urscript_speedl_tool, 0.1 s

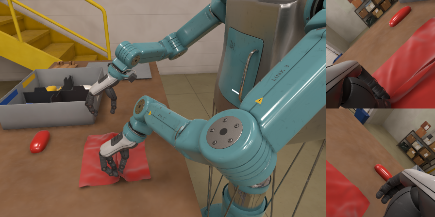R -212 397 709, 0 100 0, -98 0 -21, 43, tips 15 17 125, 21 76 125, 4 76 125. L -136 482 503, 1 100 0, 98 -1 19, 0, tips 14 -37 125, 19 -50 125, 4 -49 125. Base. Camera 510, 0 48 88, 100 0 0

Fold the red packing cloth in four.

speedl(in_tool([0.000, 0.000, 0.000, 0.00, 0.00, 0.00]), a=5) # right
rq_move(140) # right
set_thumb([0.000, 0.000, 0.000]) # right
set_index([0.000, 0.000, 0.000]) # right
set_middle([0.000, 0.000, 0.000]) # right
speedl(in_tool([0.000, 0.000, 0.000, 0.00, 0.00, 0.00]), a=5) # left
rq_move(239) # left
set_thumb([-0.005, 0.160, 0.035]) # left
set_index([0.010, -0.156, 0.030]) # left
set_middle([0.000, -0.111, 0.015]) # left
set_base([0.000, 0.000, 0.00])
